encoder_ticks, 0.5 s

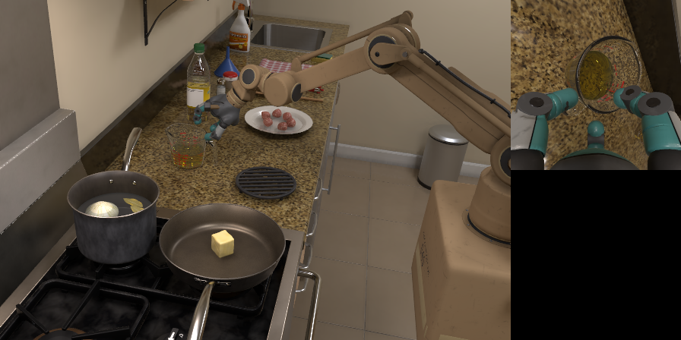R joints 29 68 122 21 57 24, 799 -345 1042, 62 0 -79, 40 -86 31, 47, tips 0 -34 120, 30 17 119, -30 17 119. Torso joints 259. Camera 410 1077 1728, 14 -86 -49, -98 -20 6
2373,2821,3435,2285,2699,2326,47,0,-34,120,30,17,119,-30,17,119,259

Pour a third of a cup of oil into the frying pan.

2373,2871,3466,2285,2699,2326,48,0,-34,120,29,17,120,-29,17,120,259
